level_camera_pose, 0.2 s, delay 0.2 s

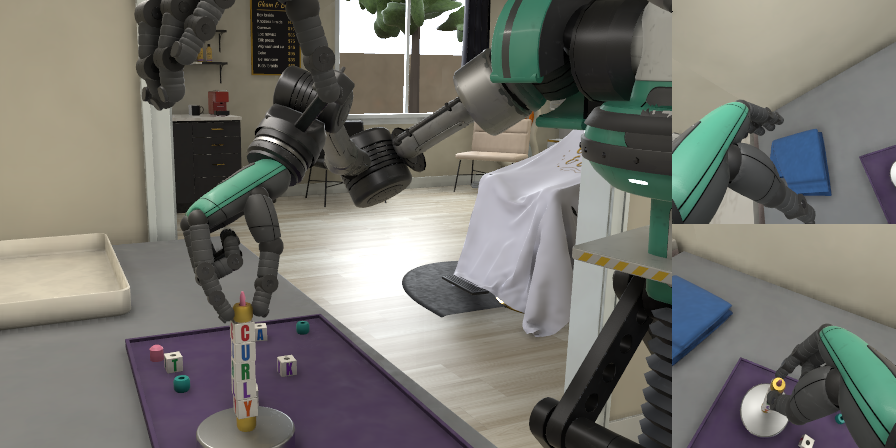R -85 191 571, 15 92 -36, -93 0 -37, 8, tips 16 29 124, 16 59 126, 7 45 63, -10 43 55, -22 42 50. L -55 1 439, 0 100 0, 84 0 53, 96, tips 15 12 123, 21 -106 124, 4 -106 125, -13 -107 122, -28 -104 102. Camera 337, 0 20 98, 100 0 0
R479548393515592464407500463008t500500500i500500500m500500500r500500500l500500500 L486500360500600500584500553096t500500500i500500500m500500500r500500500l500500500

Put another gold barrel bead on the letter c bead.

R477544396515592464407501462022t500490500i499514499m500498504r500499504l500498503
